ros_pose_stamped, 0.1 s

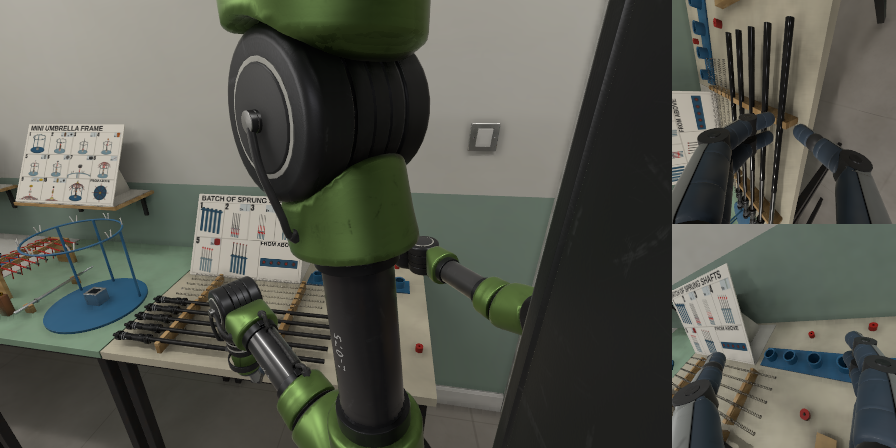R 682 286 911, 77 51 -39, 42 -86 -30, 126, tips 0 -75 146, 12 74 147, -12 74 147. L 334 442 797, 65 3 -76, -75 -4 -66, 20, tips 0 19 145, 12 -18 147, -12 -18 147. Base. Camera -180 155 1364, 89 21 -40, 22 -97 -2
right_pose: {position: {x: 0.6817, y: 0.2857, z: 0.9105}, orientation: {x: -0.828, y: -0.106, z: -0.494, w: 0.242}}
right_gripper: {position: 0.1261}
right_thumb: {thumb_x: 0.0000, thumb_y: -0.0749, thumb_z: 0.1456}
right_index: {index_x: 0.0115, index_y: 0.0737, index_z: 0.1467}
right_middle: {middle_x: -0.0115, middle_y: 0.0737, middle_z: 0.1467}
left_pose: {position: {x: 0.3344, y: 0.4423, z: 0.7975}, orientation: {x: -0.678, y: 0.646, z: -0.241, w: 0.253}}
left_gripper: {position: 0.0203}
left_thumb: {thumb_x: 0.0000, thumb_y: 0.0189, thumb_z: 0.1451}
left_index: {index_x: 0.0115, index_y: -0.0185, index_z: 0.1466}
left_middle: {middle_x: -0.0115, middle_y: -0.0185, middle_z: 0.1466}
base: {forward: 0.0000, left: 0.0000, turn_left: 0.000}

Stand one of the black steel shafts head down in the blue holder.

right_pose: {position: {x: 0.6819, y: 0.2858, z: 0.9098}, orientation: {x: -0.828, y: -0.106, z: -0.494, w: 0.242}}
right_thumb: {thumb_x: 0.0000, thumb_y: -0.0748, thumb_z: 0.1456}
right_index: {index_x: 0.0115, index_y: 0.0736, index_z: 0.1468}
right_middle: {middle_x: -0.0115, middle_y: 0.0736, middle_z: 0.1468}
left_pose: {position: {x: 0.3397, y: 0.4409, z: 0.7915}, orientation: {x: -0.678, y: 0.646, z: -0.241, w: 0.253}}
left_gripper: {position: 0.0204}
left_thumb: {thumb_x: 0.0000, thumb_y: 0.0192, thumb_z: 0.1452}
left_index: {index_x: 0.0115, index_y: -0.0185, index_z: 0.1467}
left_middle: {middle_x: -0.0115, middle_y: -0.0185, middle_z: 0.1467}
base: {forward: 0.0000, left: -0.0001, turn_left: 0.000}
